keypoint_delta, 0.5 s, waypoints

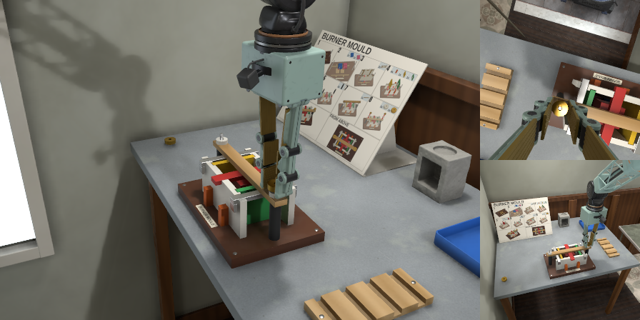R 68 421 757, 0 100 0, -55 0 84, 30. Base. Camera 571, 0 45 89, 100 0 0

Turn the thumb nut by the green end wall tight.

R500500500505499489495499511
